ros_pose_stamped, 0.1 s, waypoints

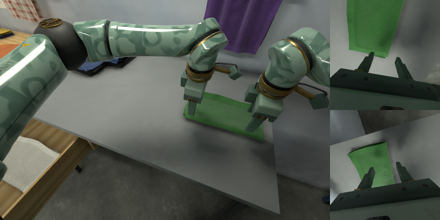R 568 -93 901, 14 0 -99, -99 0 -14, 60. L 567 77 900, 14 1 -99, -99 -1 -14, 60. Base. Head 22 46. Camera 200 29 1244, 64 26 -72, 37 -93 0
right_pose: {position: {x: 0.5675, y: -0.0929, z: 0.9014}, orientation: {x: -0.705, y: 0.706, z: -0.052, w: 0.049}}
right_gripper: {position: 0.0601}
left_pose: {position: {x: 0.5674, y: 0.0773, z: 0.9000}, orientation: {x: -0.708, y: 0.702, z: -0.046, w: 0.054}}
left_gripper: {position: 0.0599}
base: {forward: 0.0000, left: 0.0000, turn_left: 0.000}
head: {pan: 0.384, tilt: 0.804}

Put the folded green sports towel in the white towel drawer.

right_pose: {position: {x: 0.5672, y: -0.0919, z: 0.9017}, orientation: {x: -0.701, y: 0.710, z: -0.052, w: 0.049}}
left_pose: {position: {x: 0.5668, y: 0.0782, z: 0.9005}, orientation: {x: -0.706, y: 0.705, z: -0.047, w: 0.052}}
base: {forward: 0.0057, left: -0.0064, turn_left: -0.005}
